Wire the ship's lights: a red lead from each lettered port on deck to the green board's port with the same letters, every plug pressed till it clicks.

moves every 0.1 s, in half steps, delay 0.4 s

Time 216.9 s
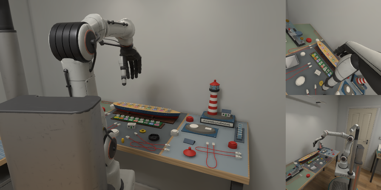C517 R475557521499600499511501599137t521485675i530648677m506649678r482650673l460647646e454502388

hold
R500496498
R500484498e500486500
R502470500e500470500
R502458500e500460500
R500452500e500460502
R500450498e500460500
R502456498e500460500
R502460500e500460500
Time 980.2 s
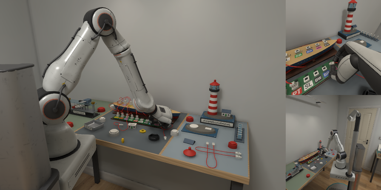C517 R519628528485583554597501525002t524550655i525584657m509561603r486557589l470554581e458486452

R504496500494466496500
R502498500494472496500
R500498498
R500498498500496500500
hold
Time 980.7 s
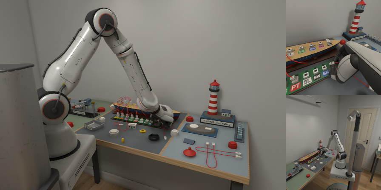C517 R519628529479585548592500540002t524550655i525585657m509562604r486557593l470555584e460487451

hold
hold
R496496502
hold
R496496502
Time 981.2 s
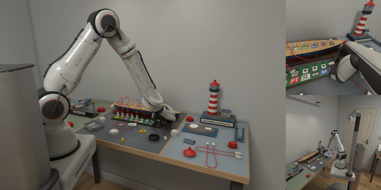C517 R519628529475587544587500549003t524550655i525585657m509562604r486557593l470556584e462488450

hold
hold
Ri500499499
Rt500503500m500500502r500500501
Rt500505500
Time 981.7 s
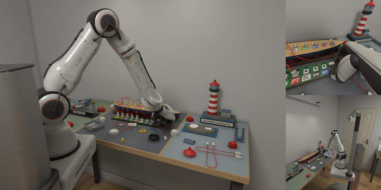C517 R519628529476587544587500549003t524550655i525585657m509562604r486557593l470556584e461488450

hold
Rt500500499
Rt501502498i501496499m500500498r500500498l500500499
Rt501504497i501495498m500499495r500500496l501500496
Ri501495498r500500496l501501496
Rt501505498i501495498m500500495r500500496l501501496
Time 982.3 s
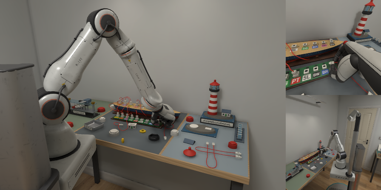C517 R519628529475587544587500549000t524552655i525585657m509561605r486557594l470556584e461488450

Rt500505498m500500495r500500496l501501497
Rm500500496r499500496l501501497
Rm500500496r499501496l500501497
Rm500500496r500501496l500501497
Rm500500496r500501496l500501497
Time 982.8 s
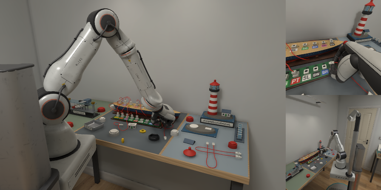C517 R519628529476587544587500549000t525553654i526583656m509561600r486557589l470556580e461488450

Rm500501497r500501496l500501497
hold
Rm500502498r499502498
hold
hold
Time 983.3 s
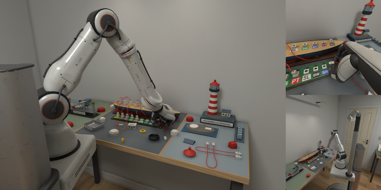C517 R519628529476587544587500549000t525553654i526582656m509561593r486558583l470558575e461488450

Rt500502499i500498499
Rt501500500i500499500m500499501r500499500
Rt500499500i500501500
R498496500t500499500i500501500
hold
R498494498
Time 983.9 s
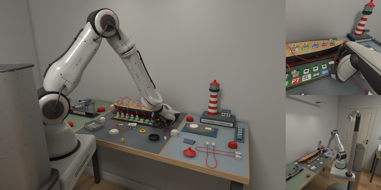C517 R519628529476587544587500549000t525553654i526583656m509563590r485560580l469559573e461488450

R498494498
R500494498
hold
hold
Ri500500499r501500500l499500500
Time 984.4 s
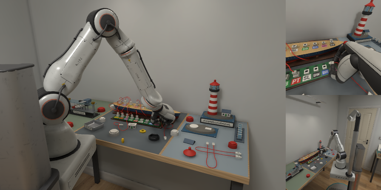C517 R519627529476587544587500549001t525551654i526584656m509562591r486559580l469559573e461487450

hold
Rt499500499
hold
Rt500501500r499500500l501500500
Rt501500500
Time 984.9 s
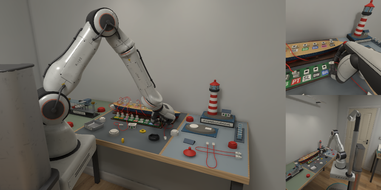C517 R519627529476587544587500549001t525551654i526584656m509562591r486559580l468559573e461487450

hold
hold
hold
R498494500506500504500
R498492500513500507500
